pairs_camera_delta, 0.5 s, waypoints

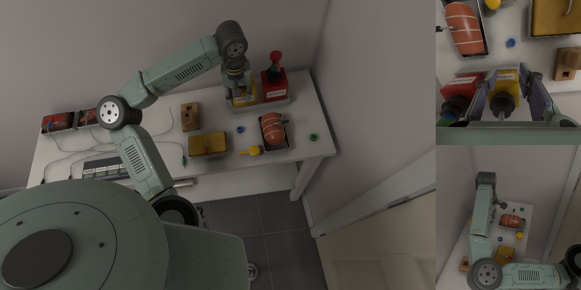R 72 -159 837, 16 41 90, -99 7 14, 44. Base. Camera 837, -16 -41 -90

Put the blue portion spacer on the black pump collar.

position x=+6 y=+81 z=+60 rotation rx=-1.5 ry=-2.2 rz=-5.1
